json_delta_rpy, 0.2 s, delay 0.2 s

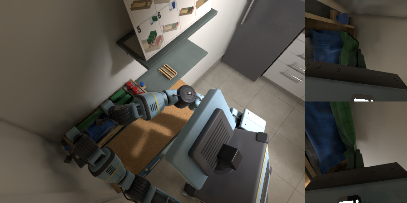R 728 2 1185, 78 -6 -62, 59 -22 77, 2. L 783 162 1193, 76 -17 -63, 60 -20 77, 2. Base. Camera 317 192 1978, 23 -38 -90, -90 -43 -4

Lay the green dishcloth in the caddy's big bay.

{"right": {"position": {"x": -7.2, "y": 2.3, "z": -4.8}, "rotation": {"roll": 0.4, "pitch": 1.1, "yaw": 0.0}, "grip": 0.00}, "left": {"position": {"x": -7.7, "y": 2.0, "z": -2.3}, "rotation": {"roll": 0.4, "pitch": 1.0, "yaw": 0.0}}}
